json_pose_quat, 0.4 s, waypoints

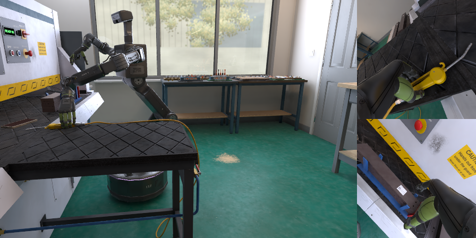R 345 -281 306, -1 0 -100, 100 -9 -1, 96, tips 15 -9 124, 23 102 126, 6 102 125, -10 40 66, -21 39 59. L 543 494 18, 2 -5 -100, -24 -97 5, 28, tips 15 -22 125, 21 -65 127, 4 -65 125, -12 -65 122, -27 -59 109. Base. Camera 606 1797 359, -48 -84 -26, -87 49 0
{"right": {"position": [0.345, -0.281, 0.306], "rotation": [0.004, -0.739, -0.674, 0.003], "gripper": 0.096, "thumb": [0.015, -0.009, 0.124], "index": [0.023, 0.102, 0.126], "middle": [0.006, 0.102, 0.125], "ring": [-0.010, 0.040, 0.066], "little": [-0.021, 0.039, 0.059]}, "left": {"position": [0.543, 0.494, 0.018], "rotation": [0.025, 0.993, -0.118, 0.013], "gripper": 0.028, "thumb": [0.015, -0.022, 0.125], "index": [0.021, -0.065, 0.127], "middle": [0.004, -0.065, 0.125], "ring": [-0.012, -0.065, 0.122], "little": [-0.027, -0.059, 0.109]}, "base": [0.000, 0.000, 0.000]}

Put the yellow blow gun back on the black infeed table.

{"right": {"position": [0.345, -0.280, 0.306], "ring": [-0.010, 0.041, 0.065]}, "left": {"position": [0.542, 0.494, 0.014], "rotation": [0.027, 0.993, -0.118, 0.011], "gripper": 0.031, "thumb": [0.015, -0.019, 0.126], "index": [0.021, -0.067, 0.127], "middle": [0.004, -0.067, 0.125], "ring": [-0.012, -0.067, 0.122], "little": [-0.027, -0.061, 0.109]}}
